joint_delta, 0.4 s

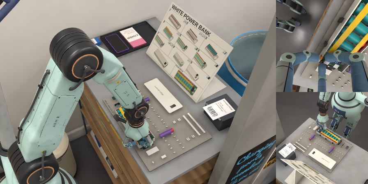R joints -5 17 132 0 19 4, 347 36 36, 6 2 -100, 100 2 6, 17, tips 0 -16 133, 14 8 132, -15 8 132. Torso joints 275. Base. Camera 40 -531 1062, 32 59 -74, 88 -48 0

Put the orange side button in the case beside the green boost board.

R492480509441468562498t500500499i499500499m501500501 B500500500
